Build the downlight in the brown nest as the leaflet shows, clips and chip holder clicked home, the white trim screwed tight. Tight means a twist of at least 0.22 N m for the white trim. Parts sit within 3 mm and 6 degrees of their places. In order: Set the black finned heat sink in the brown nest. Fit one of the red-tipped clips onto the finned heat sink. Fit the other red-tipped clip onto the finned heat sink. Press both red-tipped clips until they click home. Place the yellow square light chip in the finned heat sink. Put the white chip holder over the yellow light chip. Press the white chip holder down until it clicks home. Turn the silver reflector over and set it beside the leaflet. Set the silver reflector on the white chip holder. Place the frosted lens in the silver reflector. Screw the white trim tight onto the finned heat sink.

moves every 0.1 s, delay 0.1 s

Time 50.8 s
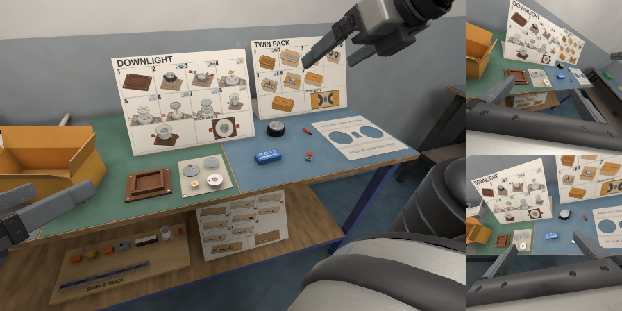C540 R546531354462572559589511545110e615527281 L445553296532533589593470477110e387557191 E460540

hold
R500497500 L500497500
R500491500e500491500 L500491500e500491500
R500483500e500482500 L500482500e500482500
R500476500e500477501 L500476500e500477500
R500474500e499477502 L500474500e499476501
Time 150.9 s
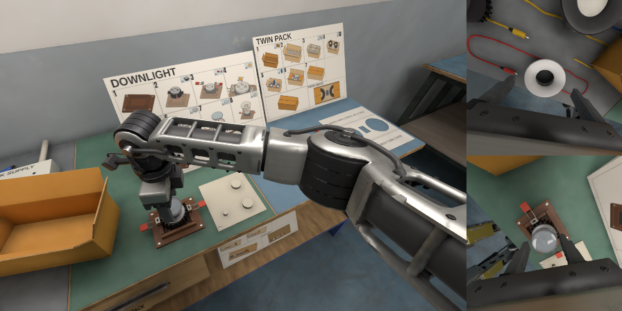C546 R465609313500600500489500599058e535552294 L356608252500600500581500559110e385510202 E506546

hold
hold
R506491497501500501500 L500509500
R514482493503500502500 L501518500
R526482488505500504500 L501519501
R536485482507500506500 L501516501
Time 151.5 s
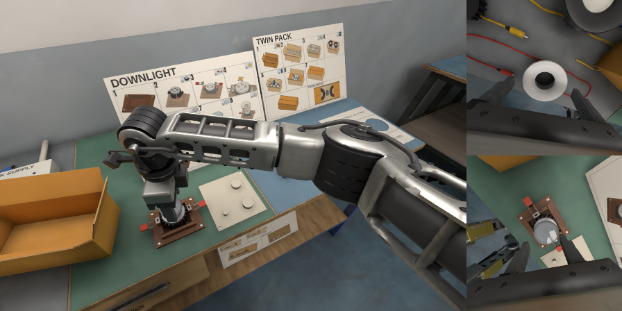C546 R469604311498600503489496599058e540551295 L356612252500600500581500559110e383511203 E506546

R543486479508500507500e559505503 L500514500
R545485477508500506500e557505498 L500513499
R546485476506500505500 L500508500
R546486477505500504500 L500503500
R546486477505500503500
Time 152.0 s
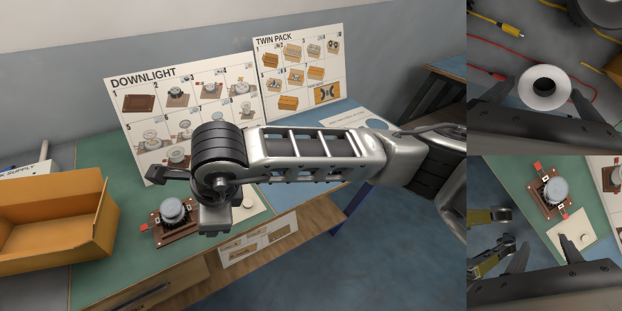C546 R495596298485597518490480598058e574552295 L356619252500600500581500559110e381514206 E506546

R544486478504500502500
R535489482503500501500
R526493487
R514496493
hold
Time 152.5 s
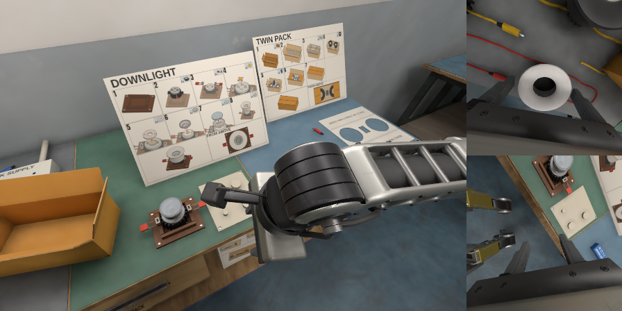C546 R512591290483596523491475596058e591549289 L356619252500600500581500559110e381514206 E506546

R500500500500500500500
hold
hold
L500500500500500500477
hold
hold
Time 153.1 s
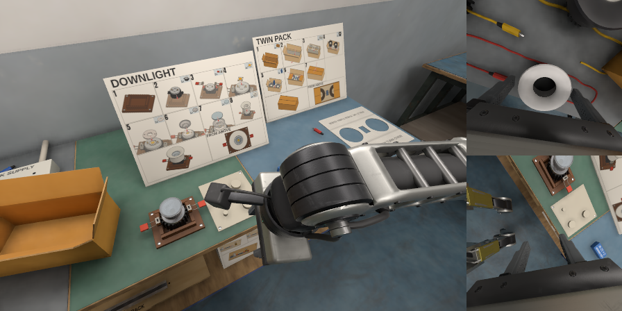C546 R512591290483596523491475596058e591549289 L356619252500600500581500559091e381514206 E506546

hold
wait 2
L500488501
L500475502501500501500e509491487
L499462504502500502500e513488483
L498454507503500502500e514486484
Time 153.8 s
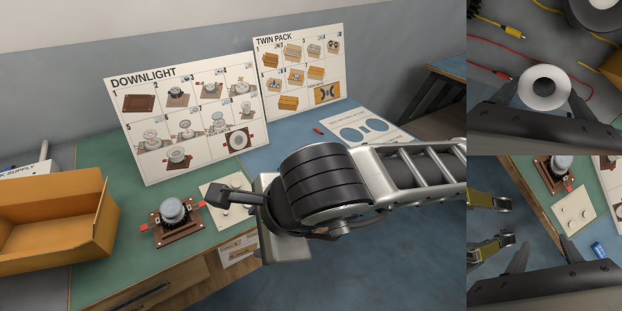C546 R512591290483596523491475596058e591549289 L356614253500600501581500559091e383512204 E506546

L497449510503500502500e515485484
L498448512504500502500
L502449514505500503500
L508451519505500503500
L517459526505500503500
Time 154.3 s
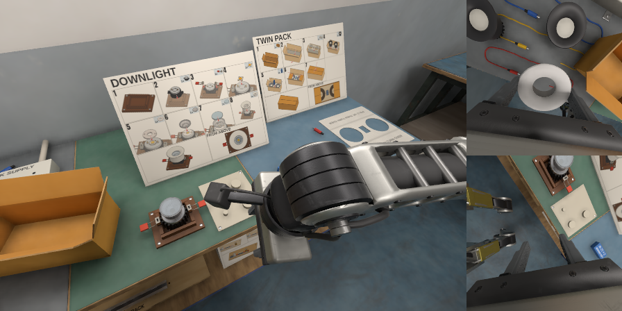C546 R512590290483596523491475596058e591549289 L356584259494599508581500559091e392502195 E506546

L525468531504500503500e502492502
L532480535504501503500
L537490537504501502500
L539496537504501502500
L540498537504500502500
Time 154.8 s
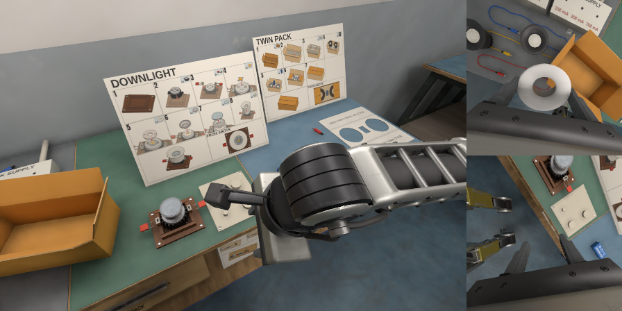C546 R512591290483596523491475596058e591550289 L372572277489598516581500558091e390498201 E506546

L541499536504500502500
L542499535503501502500e482505531
L543499532503501502500
L544500530503500501500
L547500526502500500500
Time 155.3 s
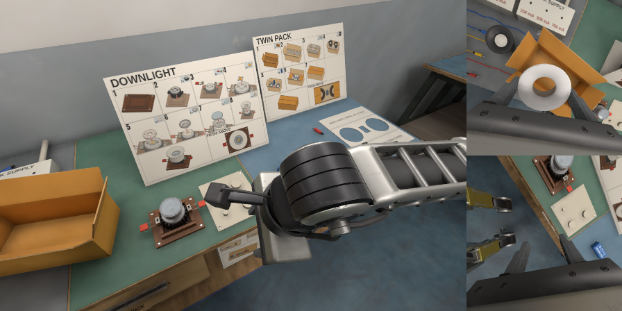C546 R512590290483596523491475596058e591549289 L395571295484596522582500557091e381500219 E506546

L547500523
L541500517499501499500
L534501511498501499500
L530501509498500498500
L529501508498500498500e499575550
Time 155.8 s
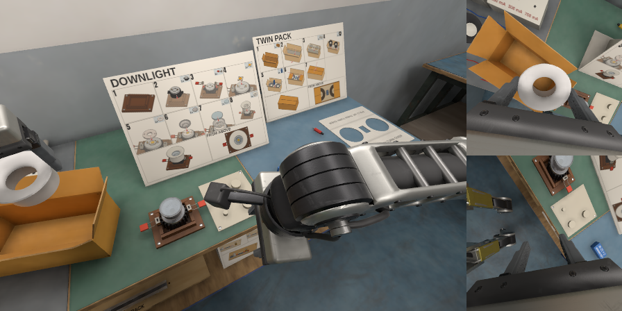C546 R512590290483596523491475596058e591549289 L416571305485597521582500557091e373521245 E506546

L530501506498500498500e510577552
L531501505498500499500e519557550
L533501505497500499500e521532546
L538501505497501498500e523512544
L544501506497501498500e524500545
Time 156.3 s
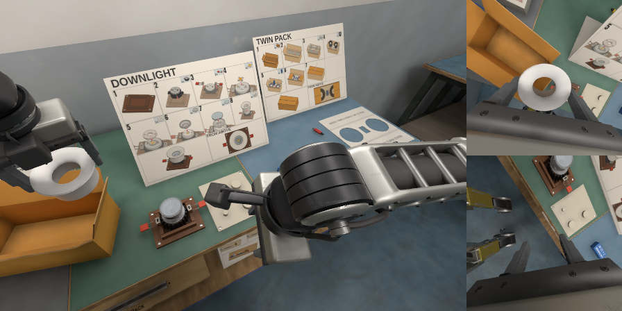C546 R512591290483596523491475596058e591549289 L433571308489598516582500557091e382546271 E506546

L549504505497501498500e527495545
L551509504496501497500e529495541
L549518500495501496500e528494533
L545528496494500495500e523495524
L536536492494500495500e515500514
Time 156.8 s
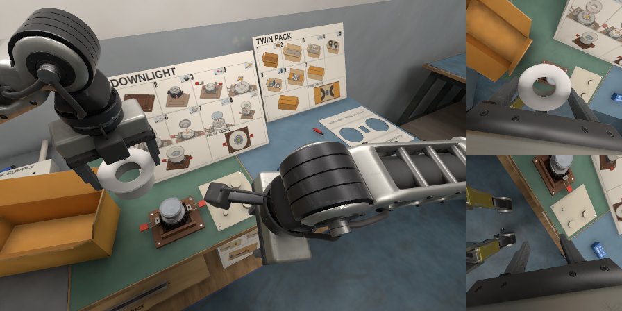C546 R512590290483596523491475596058e591549289 L457576310492599510583501556091e394544289 E506546

L526542489494500495500e511510506
L518538489495500496500
L512529491497500497500
L507516494498500498500
L502506497
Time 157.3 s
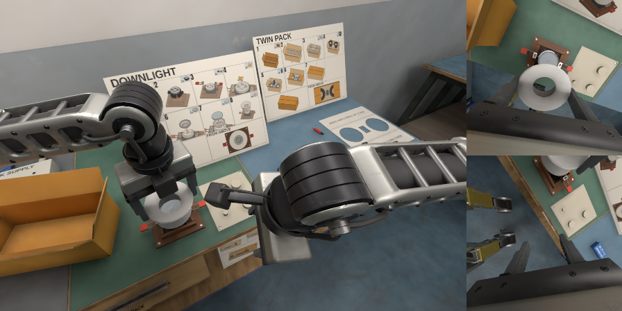C546 R512590290483596523491475596058e591549289 L471596305499600500583500556091e400549293 E506546

L500501500
hold
hold
L496500505
L492500512
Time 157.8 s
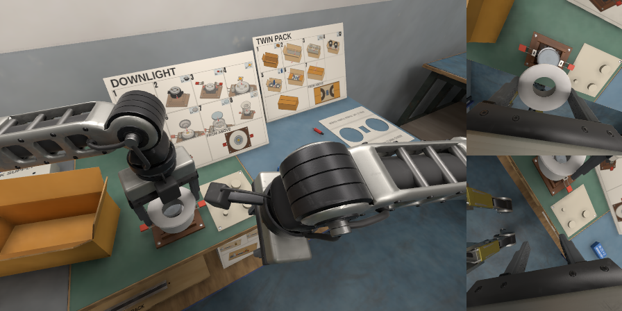C546 R512590290483596523491475596058e591549289 L471596305500600500583500556091e400550292 E506546

L489502517
L488503519
L490504515
L494504509
L498508503
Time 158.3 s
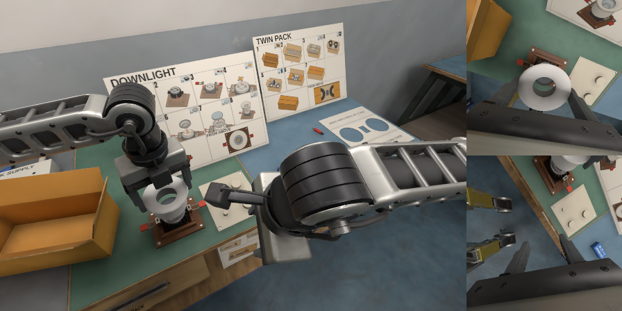C546 R512590290483596523491475596058e591549289 L466598313500600500583500556091e397549290 E506546

L499514501
L500518500
L500518500
L500512499
L500505500
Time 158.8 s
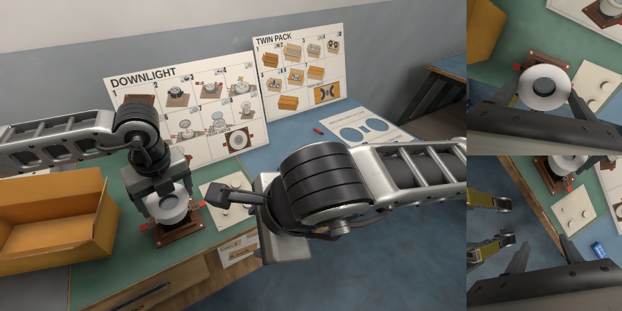C546 R512590290483596523491475596058e591549289 L465606313500600500583500556091e397552289 E506546

hold
hold
L501500500
L501502500
L500503500
L500503500
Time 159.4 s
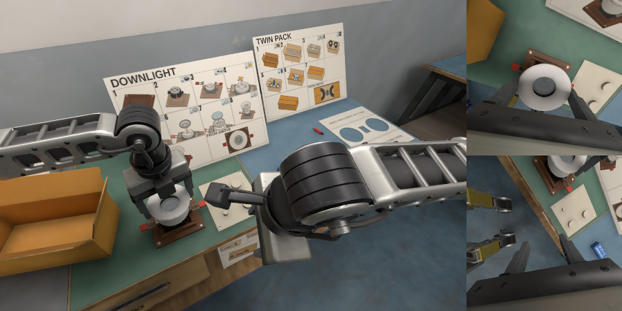C546 R512590290483596523491475596058e591549289 L465607313500600500583500556091e397552289 E506546

L500503500
hold
L500502500
L500502500
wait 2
L500502500500513500500
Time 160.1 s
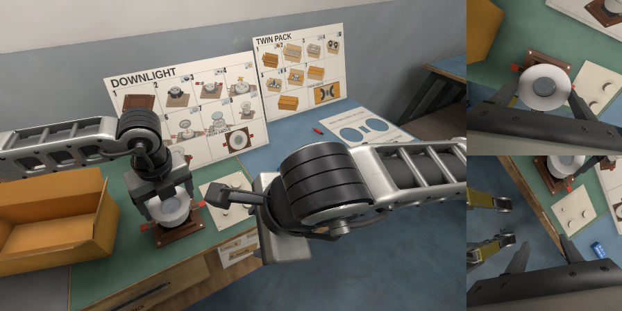C546 R512590290483596523491475596058e591549289 L465608314500600500583500556091e397553289 E506546

L500502500500527500500
L500502500500540500500
L500502500500548500500
L500502500500552500500
L500502500500553500500e500492503
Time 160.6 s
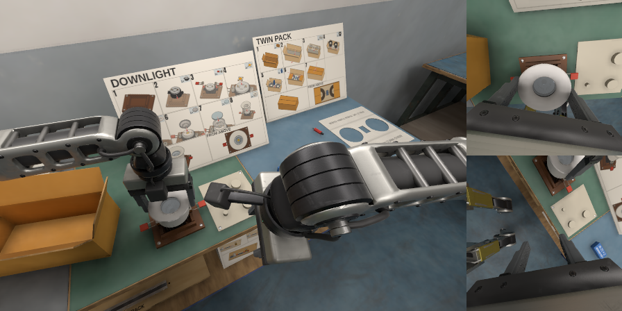C546 R512590290483596523491475596058e591549289 L465608313500600500600500506091e397551289 E506546

L500502500500553500500
L500502500500553500500
R500500500 L500502500500553500500
L500502500500552500500
L500502500500552501500
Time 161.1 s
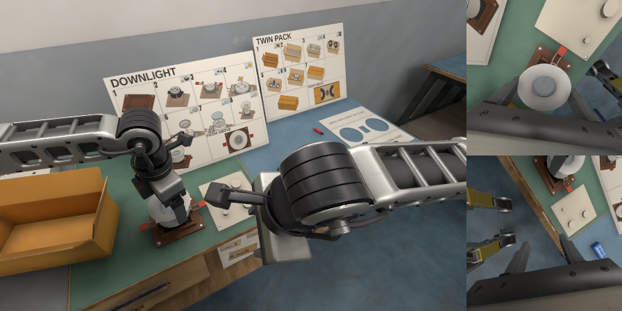C546 R512590290483596523491475596058e591549289 L465608313500600500561500421091e397548290 E506546

L499502500500553501500
L499502500500553500500
L499501500500553500500e500492502
L499501500500553500500
L500501501500553500500
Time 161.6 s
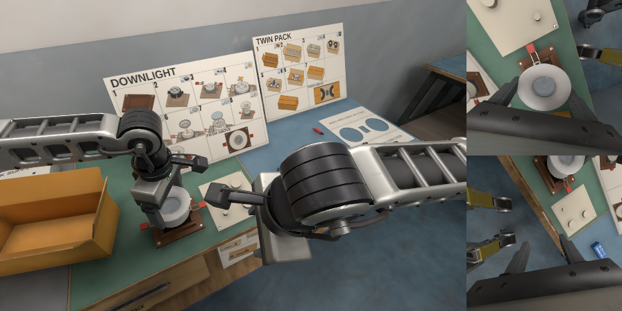C546 R512590290483596523491475596058e591549289 L465608313499600500470500405091e397546291 E506546

L500501501500552500500
L500501501500552500500
L500501501500552500500
L500501501500552500500
L500501501500552500500
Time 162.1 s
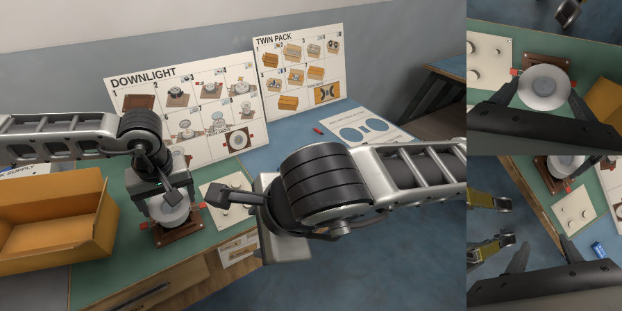C546 R512590290483596523491475596058e591549289 L465608313500600500404500472091e397543292 E506546

L500501501500552500500e500492502
L500501501500552500500
L500501501500550500500
L500501501500543500500
L500501501501534500500
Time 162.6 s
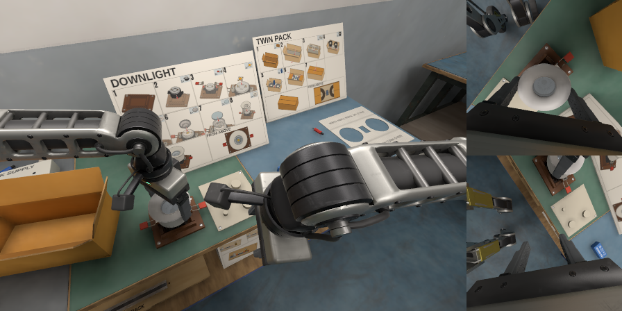C546 R512590290483596523491475596058e591549289 L465608313500600500421500562091e397540293 E506546

L500501500501519500500
L500501501500507500500
hold
hold
L500501501501499500515
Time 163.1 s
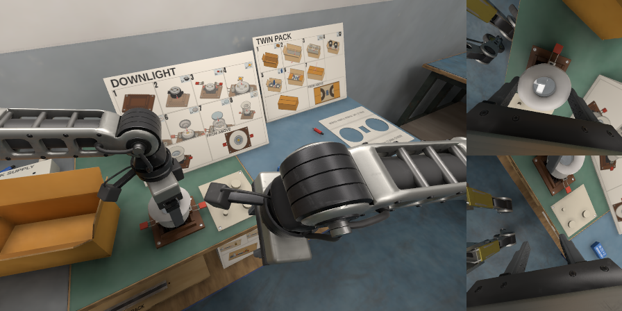C546 R512590290483596523491475596058e591549289 L465608313500600500445500584091e397540293 E506546

hold
hold
L500500499
L500500499500498500500
L500500500500487500500
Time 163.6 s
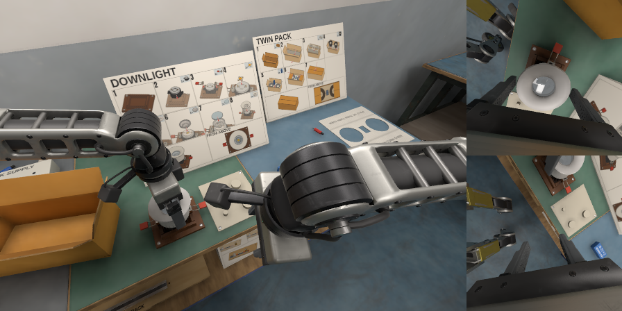C546 R512590290483596523491475596058e591549289 L465608314500600501445499583106e397540292 E506546

L500500500500474500500
L500500500500462500500
L500500500500453500500
L500500500500449500500
L500500500500448500500e500501500
